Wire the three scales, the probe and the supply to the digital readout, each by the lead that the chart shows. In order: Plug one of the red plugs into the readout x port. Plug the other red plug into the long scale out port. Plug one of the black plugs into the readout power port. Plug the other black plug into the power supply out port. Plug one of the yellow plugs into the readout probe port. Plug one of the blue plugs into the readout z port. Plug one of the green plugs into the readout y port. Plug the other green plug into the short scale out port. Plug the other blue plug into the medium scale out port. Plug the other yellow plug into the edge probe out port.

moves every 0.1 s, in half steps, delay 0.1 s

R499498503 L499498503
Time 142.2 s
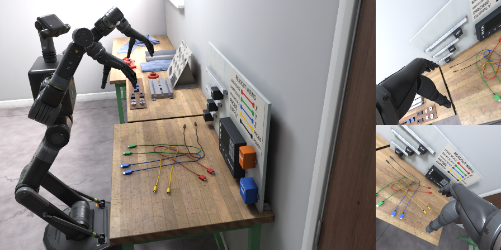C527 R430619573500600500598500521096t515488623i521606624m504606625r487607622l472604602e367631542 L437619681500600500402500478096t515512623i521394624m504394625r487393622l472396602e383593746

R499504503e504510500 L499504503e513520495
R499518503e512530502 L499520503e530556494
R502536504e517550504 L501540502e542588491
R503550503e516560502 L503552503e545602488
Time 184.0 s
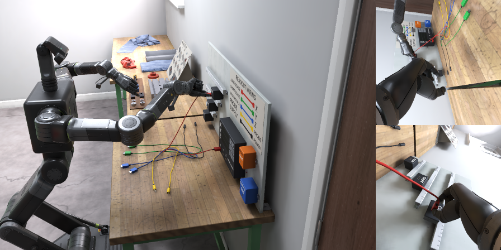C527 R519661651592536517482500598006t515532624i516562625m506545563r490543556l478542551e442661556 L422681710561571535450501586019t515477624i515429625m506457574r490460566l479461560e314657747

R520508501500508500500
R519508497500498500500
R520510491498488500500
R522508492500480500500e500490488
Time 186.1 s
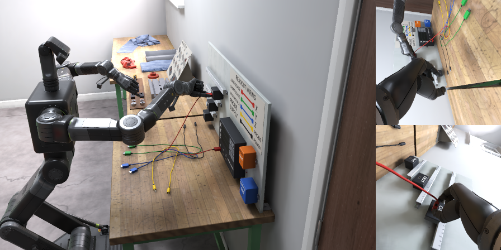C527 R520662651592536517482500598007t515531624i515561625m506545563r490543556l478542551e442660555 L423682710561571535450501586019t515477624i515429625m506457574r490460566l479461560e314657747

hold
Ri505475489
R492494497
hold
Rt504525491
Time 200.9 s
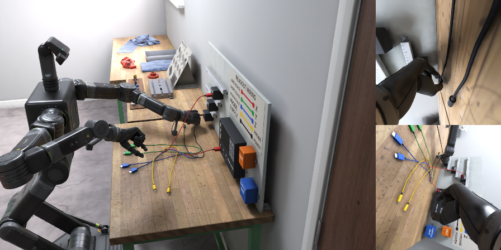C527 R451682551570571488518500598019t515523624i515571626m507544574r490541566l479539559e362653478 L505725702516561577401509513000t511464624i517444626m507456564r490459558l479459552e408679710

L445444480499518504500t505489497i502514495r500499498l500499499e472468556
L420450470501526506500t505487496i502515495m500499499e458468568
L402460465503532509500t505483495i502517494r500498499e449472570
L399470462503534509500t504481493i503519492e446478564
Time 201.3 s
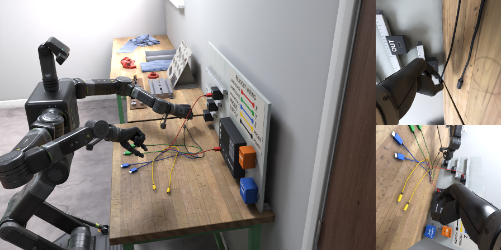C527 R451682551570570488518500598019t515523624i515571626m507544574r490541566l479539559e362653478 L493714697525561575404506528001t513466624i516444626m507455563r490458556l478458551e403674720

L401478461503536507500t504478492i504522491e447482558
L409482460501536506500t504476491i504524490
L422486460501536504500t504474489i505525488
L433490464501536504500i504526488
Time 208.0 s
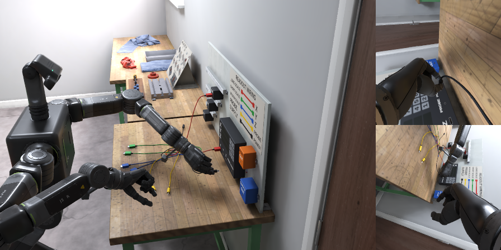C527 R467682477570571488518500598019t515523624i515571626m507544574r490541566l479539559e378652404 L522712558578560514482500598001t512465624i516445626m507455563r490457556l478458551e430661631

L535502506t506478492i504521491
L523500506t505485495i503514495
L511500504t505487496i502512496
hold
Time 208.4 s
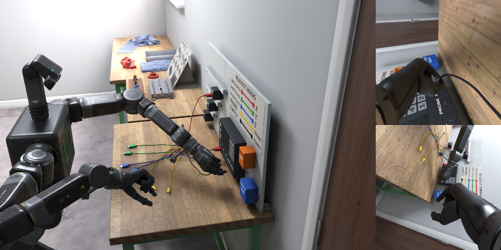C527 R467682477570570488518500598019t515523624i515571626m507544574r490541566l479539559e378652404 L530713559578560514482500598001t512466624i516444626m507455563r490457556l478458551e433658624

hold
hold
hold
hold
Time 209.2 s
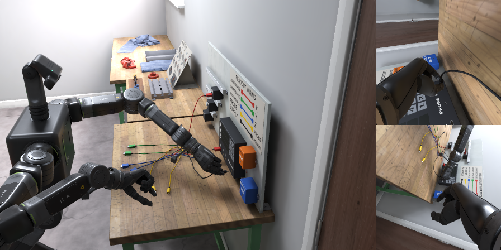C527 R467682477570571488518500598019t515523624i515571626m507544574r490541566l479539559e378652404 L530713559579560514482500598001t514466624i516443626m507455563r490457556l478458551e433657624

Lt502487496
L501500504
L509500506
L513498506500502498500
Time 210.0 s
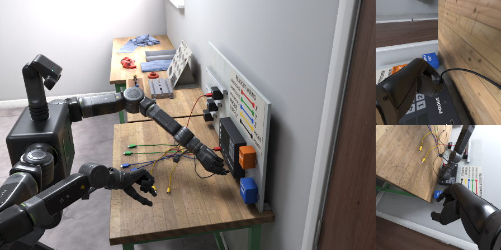C527 R467682477570571488518500598019t515523624i515571626m507544574r490541566l479539559e378652404 L533714560579560514483500599001t513466624i516443626m507455563r490457556l478458551e434655621

hold
hold
hold
L502498502
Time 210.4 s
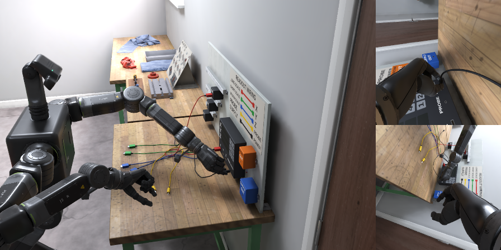C527 R467682477570571488518500598019t515523624i515571626m507544574r490541566l479539559e378652404 L534713560579560514483500599001t513466624i516443626m507455563r490457556l478458551e435654620

L504498503
hold
Lt501486496i502515495
Lt502483495i503517494
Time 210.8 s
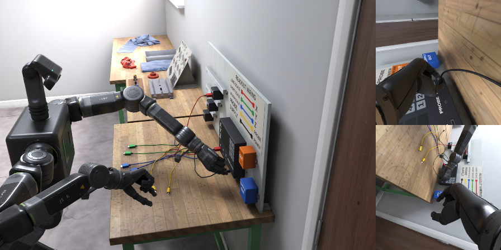C527 R467682477570570488518500598019t515523624i515571626m507544574r490541566l479539559e378652404 L534713560579560514483500599001t514465624i516443626m507455563r490457556l478458551e435653619

Lt502481493i504520492
Lt503479492i504522491
Li501521491
L502500500t504479492i498523489
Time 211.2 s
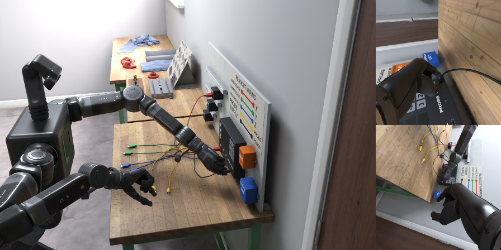C527 R467682477570570488518500598019t515523624i515571626m507544574r490541566l479539559e378652404 L534713561579560514483500598000t513464624i522444627m507455563r490457556l478458551e435653619

L504500501t506477491i502525488
L506498501t507476491i504526488
L506498503
L504498503t507475490
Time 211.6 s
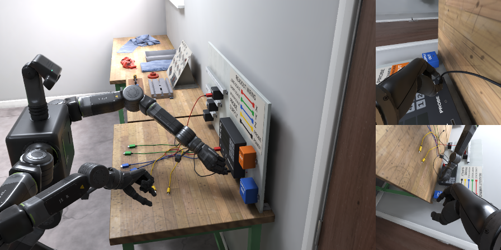C527 R467682477570570488518500598019t515523624i515571626m507544574r490541566l479539559e378652404 L534713560579560514483500598000t511465624i517444626m507455563r490457556l478458551e435651618

hold
hold
L504500501t507471488i505529486
Lt508468485i506531483e499518504
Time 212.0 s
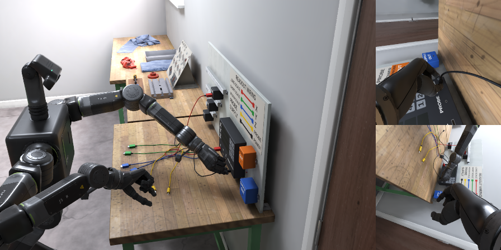C527 R467682477570570488518500598019t515523624i515571626m507544574r490541566l479539559e378652404 L535713560579560514483500599000t512465624i516444626m507455563r490457556l478458551e435650617

L506500501t508467485i506532483
L508502503
Le501504494
L510498504
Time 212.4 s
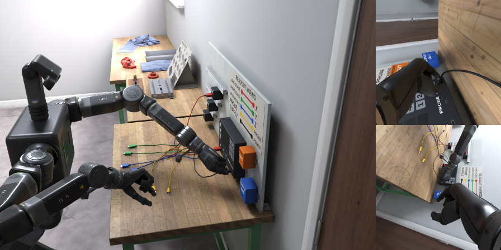C527 R467682477570570488518500598019t515523624i515571626m507544574r490541566l479539559e378652404 L535713560579560514483500599000t512465624i517445626m507455563r490457556l478458551e435652617

L511500504
L511502504
hold
hold
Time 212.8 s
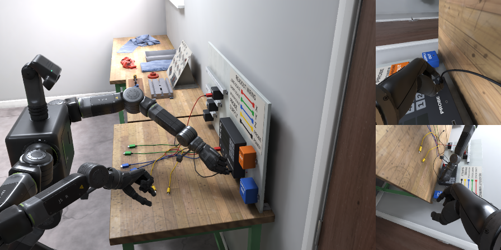C527 R467682477570570488518500598019t515523624i515571626m507544574r490541566l479539559e378652404 L536713560579560514483500599000t513465624i517445626m507455563r490457556l478458551e436654617

L506500503
hold
hold
L502500502t506471487i505528486
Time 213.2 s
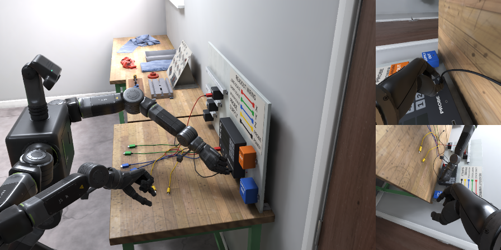C527 R467682477570570488518500598019t515523624i515571626m507544574r490541566l479539559e378652404 L536713560579560514483500599000t513465624i517445626m507455563r490457556l478458551e436654617

L497500504t506473489i505526488e499498504
L496500501t505475490i504524489e499502506
L494500501t505476491i504523490
Lt506477491i504522490
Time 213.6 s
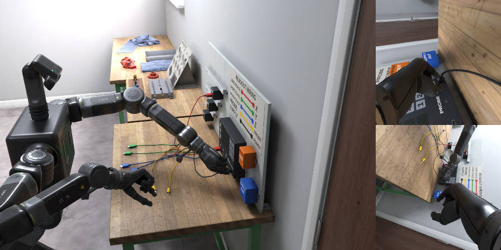C527 R467682477570570488518500598019t515523624i515571626m507544574r490541566l479539559e378652404 L536713560579560514483500599001t513465624i516444626m507455563r490457556l478458551e435654618

L494500499t506481493i503519492
Lt505488496i501513495
L494498499t505486496i502515495
Lt506484495i503516494
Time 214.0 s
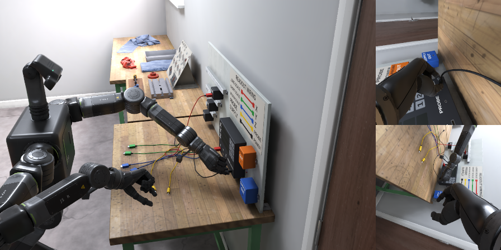C527 R468682477570571488518500598019t515523624i515571626m507544574r490541566l479539559e378652404 L536714560579560514483500598001t512465624i516443626m507455563r490457556l478458551e435654619

Lt506481494i503518493
Lt506480493i503520492
L498496502t507479492i504521491
hold
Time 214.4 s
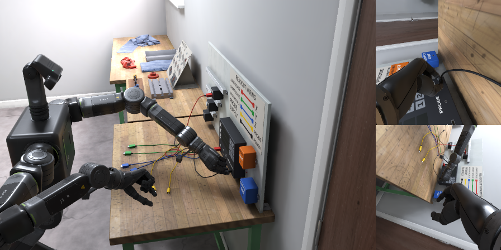C527 R468682477570571488518500598019t515523624i515571626m507544574r490541566l479539559e378652404 L536714560579560514483500599001t512465624i516444626m507455563r490457556l478458551e435654619

Lt506480493i504520492
L496498501
Lt504487496i502513495
Lt500498499i499503499
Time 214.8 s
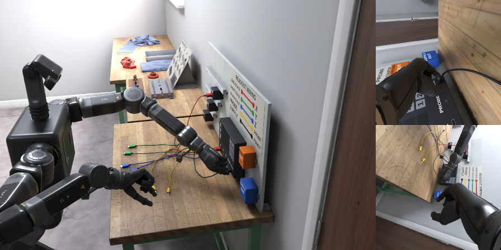C527 R468682477570571488518500598019t515523624i515571626m507544574r490541566l479539559e378652404 L536713561579560514483500599001t513465624i519444627m507455563r490457556l478458551e435654619

Lt500501500i499499500
Lt500502500i499499500
Lt501502500i499498500
Lt501502500i499498500
Lt502506500i499492499m500501503r500501502l500501502
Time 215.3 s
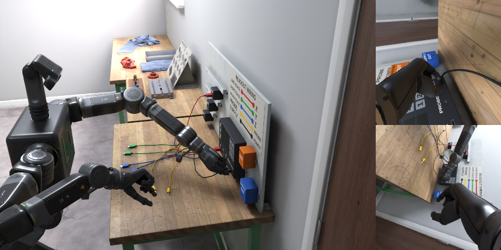C527 R467682477570571488518500598019t515523624i515571626m507544574r490541566l479539559e378652404 L535714560579560514483500599005t512468624i516442627m507455563r490457556l478458551e435654619

Li499493499m500501504r500501504l501503503
Lt502503500i499495499m500501508r500503505l501502505
Lt501499500m500500505r500501506l500501503
L492494501t501499500m499500504l500500502
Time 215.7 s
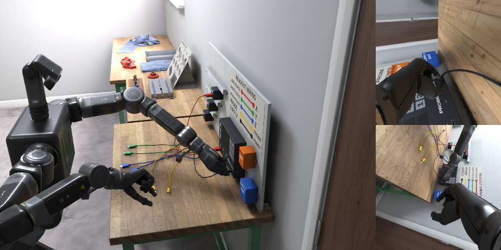C527 R467682477570571488518500598019t515523624i515571626m507544574r490541566l479539559e378652404 L535714560579560514483500599013t514473624i515435626m507456567r490459560l479461554e435654619

L474484496m499500502r500499503l500500502
L456472495m500500502r500500502
L438460497498498502500m500500502r500500502l500500502
L418450502t500501500i500499500m500500502
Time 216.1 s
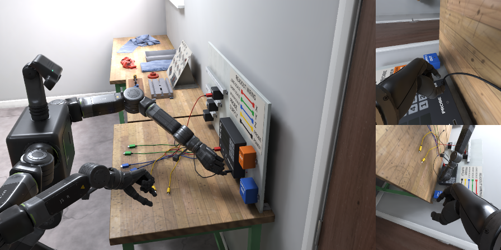C527 R468682477570571488518500598019t515523624i515571626m507544574r490541566l479539559e378652404 L531711559579560514483500599012t515472624i515434625m506456571r490459564l478461557e433656624

L405454520500498502500m500500502l500500502
L403466542m500500502r500501501
L405480559500496502500l501500501
L408486565500496502500
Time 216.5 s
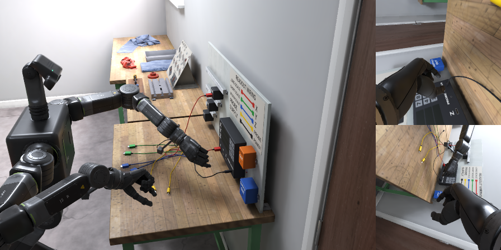C527 R467682477570571488518500598019t515523624i515571626m507544574r490541566l479539559e378652404 L513703563578561515481500598013t515473624i515433626m506456574r490459566l478461559e425657640

L410488566500496502500
L410490566502496502500
L409492568502494500500
L411490570500494500500
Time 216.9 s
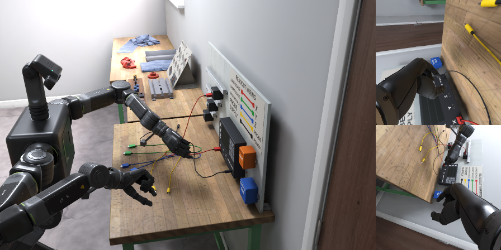C527 R467682477570570488518500598019t515523624i515571626m507544574r490541566l479539559e378652404 L494700576577561517478501598013t515473624i515433626m506456574r490460566l479461560e412658656

L414492575500494502500
L423492580500492502500e403488556
L436494590502488502500
L449496597500486502500
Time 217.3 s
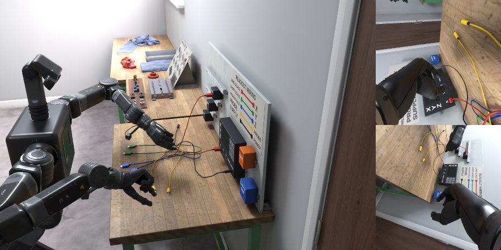C527 R467682477570570488518500598019t515523624i515571626m507544574r490541566l479539559e377652404 L477698591577561521474501596013t515473624i515433626m506456574r490460566l479461560e393657669

L462500603500484502500
L474500605500482502500
L481500608500480500500
L485500609500478500500
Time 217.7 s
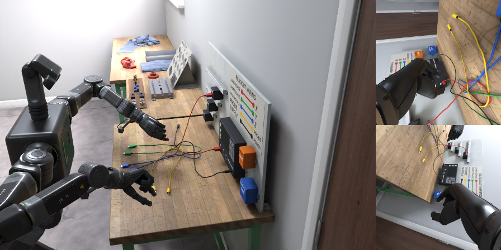C527 R467682477570570488518500598019t515523624i515571626m507544574r490541566l479539559e377652404 L469697608574561528465501594013t515473624i515433626m506456574r490460566l479461560e372657676

L485502611500478502500
L487502609500476502500
L496504607500474500500
L508508609500470500500
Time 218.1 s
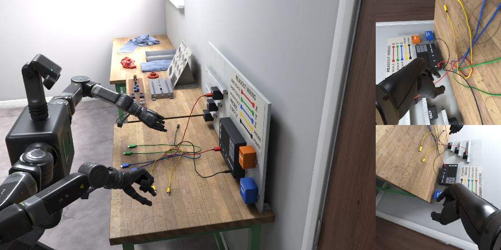C527 R467682477570570488518500598019t515523624i515571626m507544574r490541566l479539559e378652404 L464697634568562539449501586013t515473624i515433626m506456574r490460566l479461560e356657678

L522514599498466498500
L532518587498462498500
L540520574498462498500
L545520571498462498500
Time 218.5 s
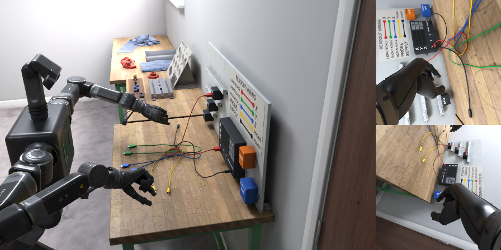C527 R467682477570570488518500598019t515523624i515571626m507544574r490541566l479539559e378652404 L467700655558561554431503572013t515473624i515433626m506456574r490460566l479461560e353658678

L545520569498462498500e553500499
L543520566498462498500
L545518567499460496500
L543522566499462496500
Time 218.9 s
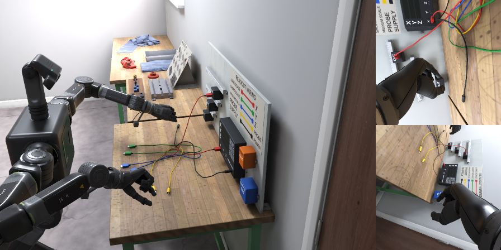C527 R467682477570570488518500598019t515523624i515571626m507544574r490541566l479539559e378652404 L475704670543562566414505551013t515473624i515433626m506456574r490460566l479461560e363658677

L543522566499462496500
L545522569499462496500
L542518562500464498500
L537516557500470498500
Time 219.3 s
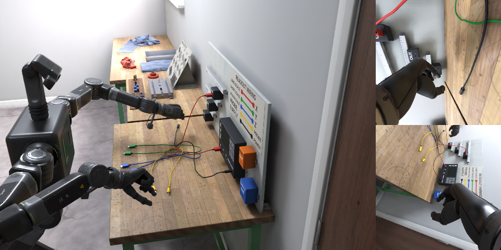C527 R467682477570570488518500598019t515523624i515571626m507544574r490541566l479539559e378652404 L483709684525562575404508526013t515473624i515433626m506456574r490460566l479461560e375660676

L529512544500476498500
L521510534500482498500e535502488
L513504518500488498500
hold
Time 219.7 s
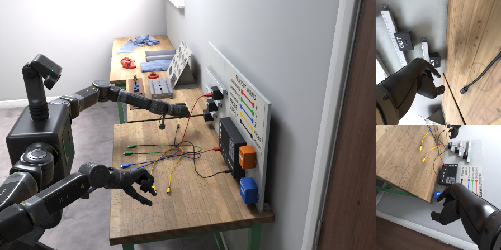C527 R467682477570570488518500598019t515523624i515571626m507544574r490541566l479539559e378652404 L488712694512562578401509508013t515473624i515433626m506456574r490460566l479461560e384662673

hold
hold
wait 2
L502500498
hold
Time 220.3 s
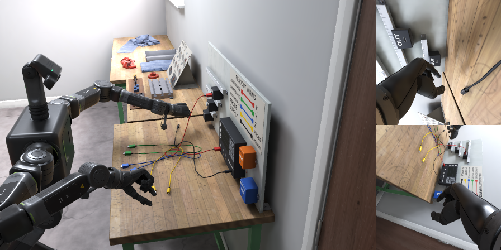C527 R467682477570570488518500598019t515523624i515571626m507544574r490541566l479539559e378652404 L489712695510561578401509505013t515473624i515433626m506456574r490460566l479461560e386662672

hold
hold
L488510500500504500500
L475522502500506500500
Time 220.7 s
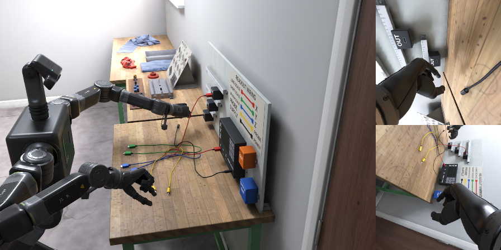C527 R467682477570570488518500598019t515523624i515571626m507544574r490541566l479539559e378652404 L489712695510561578401509505013t515473624i515433626m506456574r490460566l479461560e386662672

L461538505500508500500
L456548507500510500500
L462550506500508500500
L477542502
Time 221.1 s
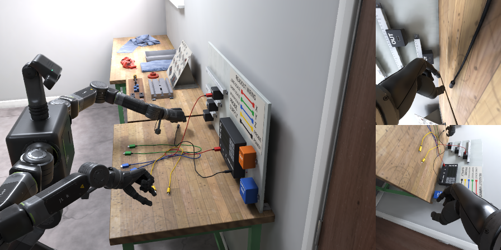C527 R467682477570570488518500598019t515523624i515571626m507544574r490541566l479539559e378652404 L482721696515561578401509511013t515473624i515433626m506456574r490460566l479461560e379664674

L492532501500502500500
L498524500
L502516500
L502510500
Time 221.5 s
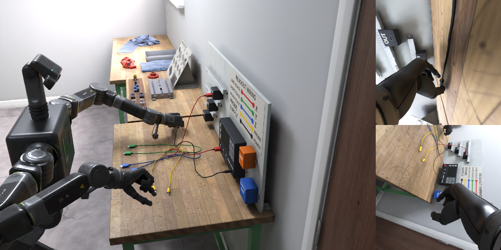C527 R467682477570570488518500598019t515523624i515571626m507544574r490541566l479539559e378652404 L480727696516561577401510513013t514473624i515433626m506456574r490460566l479461560e377667674

L500508500t502500500
Lt504500500
hold
Lt505498501i500503500
Lt504496501i500505500
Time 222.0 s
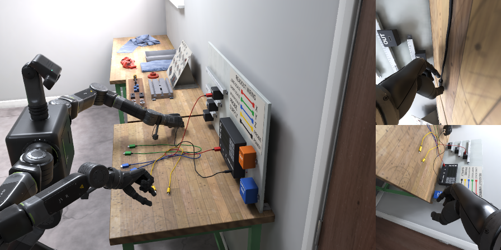C527 R467682477570570488518500598019t515523624i515571626m507544574r490541566l479539559e378652404 L480727696516561578401509513013t511473624i515433626m506456574r490460566l479461560e378667674

Li500506500
Lt504494500i501506500
Lt504493500i501506500
Lt504493500i501506500
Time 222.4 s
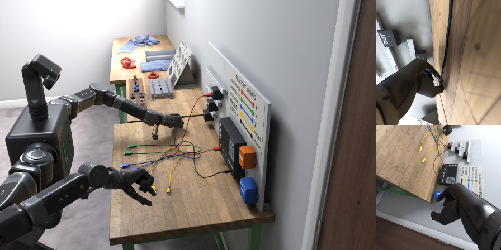C527 R467682477570570488518500598019t515523624i515571626m507544574r490541566l479539559e378652404 L480727696516561578401509513007t511470625i516440626m506456574r490460566l479461560e378667674

Lt503493500i500507500
Lt503497500
Lt504492498i502508497m500500499r500500499
Lt505485495i503514494m500500497r500500497l500500497
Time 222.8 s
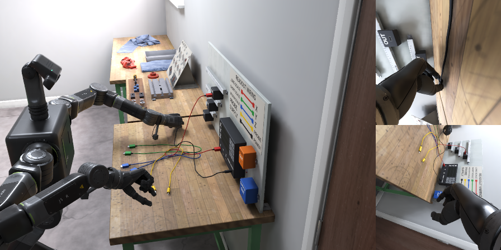C527 R467682477570570488518500598019t515523624i515571626m507544574r490541566l479539559e378652404 L480727696516561578401510513002t512467625i516442627m506456574r490460566l479461560e378667674

Lt505480492i504519491
Lt504482493i503519492m500500497r500500497l501500497
Lt503482494i502520492m500500497r500500497l501499498
Lm500500497r500500497l501499498
